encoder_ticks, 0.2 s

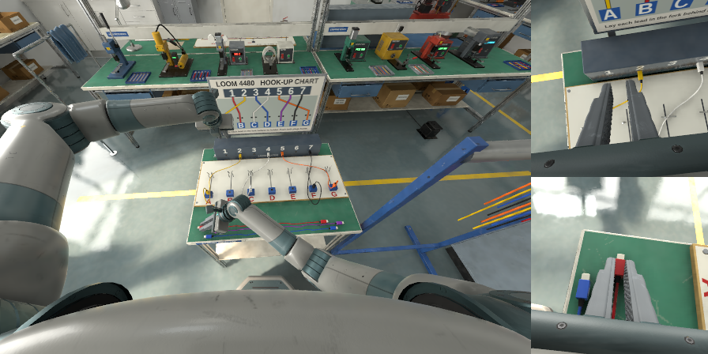R joints 16 -6 -53 83 40 -63 -45, 406 279 819, -4 70 -71, 100 5 0, 13. L joints 82 36 -95 100 52 -72 76, 733 189 1060, 50 3 -87, 7 -100 0, 19. Torso joints 880. Base. Head 0 54. Camera 128 2 1595, 58 0 -82, 0 -100 0
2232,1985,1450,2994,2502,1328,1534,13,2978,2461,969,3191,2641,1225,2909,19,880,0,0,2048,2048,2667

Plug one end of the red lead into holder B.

2227,1978,1471,3040,2487,1279,1614,0,2978,2461,969,3192,2641,1225,2909,19,880,0,0,2048,2047,2667
